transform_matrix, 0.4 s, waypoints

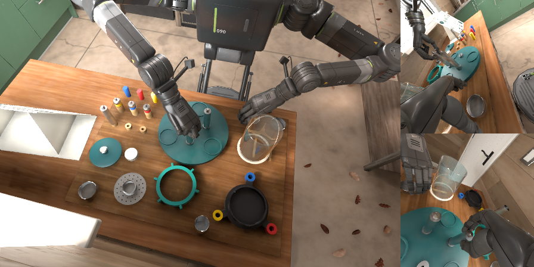R 511 -73 131, 0 -1 -100, 58 82 -1, 15, tips 14 31 124, 24 61 125, 7 63 125, -10 43 56, -22 42 51. L 356 146 63, 0 0 -100, -39 92 0, 96, tips 15 12 123, 21 -106 124, 4 -106 125, -13 -107 122, -28 -104 102. Base. Camera 828 24 755, -44 -8 -89, -21 98 1
right matrix: -0.817 0.577 -0.004 0.511 0.577 0.817 -0.006 -0.073 0.000 -0.007 -1.000 0.131; gripper: 0.015; thumb: 0.014 0.031 0.124; index: 0.024 0.061 0.125; middle: 0.007 0.063 0.125; ring: -0.010 0.043 0.056; little: -0.022 0.042 0.051
left matrix: -0.920 -0.392 -0.002 0.356 -0.392 0.920 0.000 0.146 0.002 0.001 -1.000 0.063; gripper: 0.096; thumb: 0.015 0.012 0.123; index: 0.021 -0.106 0.124; middle: 0.004 -0.106 0.125; ring: -0.013 -0.107 0.122; little: -0.028 -0.104 0.102
base: 0.000 0.000 0.000

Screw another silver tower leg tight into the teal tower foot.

right matrix: -0.416 0.909 -0.007 0.512 0.909 0.416 -0.006 -0.073 -0.002 -0.008 -1.000 0.132; gripper: 0.001; thumb: 0.018 0.057 0.114; index: 0.022 0.048 0.120; middle: 0.006 0.050 0.120; ring: -0.010 0.043 0.055; little: -0.021 0.042 0.051
left matrix: -0.920 -0.392 -0.002 0.356 -0.392 0.920 0.000 0.147 0.001 0.001 -1.000 0.063
base: 0.000 -0.001 0.000
